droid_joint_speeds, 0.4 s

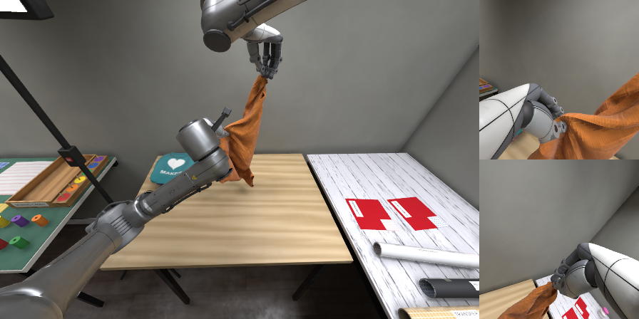R joints 136 34 -116 91 94 -89 122, 707 -92 538, 19 -17 -97, 58 -77 25, 0, tips 19 51 132, 25 59 136, 7 54 134, -11 52 131. L joints 47 22 -42 121 0 -99 115, 671 35 349, 55 -54 -64, -75 -66 -8, 0, tips 18 -46 133, 25 -62 136, 6 -62 135, -12 -56 131. Torso joints 749. Base. Camera 141 -2 676, 76 -2 -65, -3 -100 0

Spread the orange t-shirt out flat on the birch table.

[-0.06, -0.27, 0.04, -0.44, 0.22, -0.28, 0.01, 1.00, 0.000, 0.000, 0.000, 0.000, 0.000, 0.000, 0.000, 0.000, 0.000, 0.000, 0.000, 0.000, -0.04, -0.15, -0.07, -0.10, -0.26, -0.11, 0.22, 1.00, 0.000, 0.000, 0.000, 0.001, 0.002, -0.001, 0.002, 0.006, -0.001, 0.000, 0.003, 0.000, 0.000, 0.000, 0.000, 0.000]
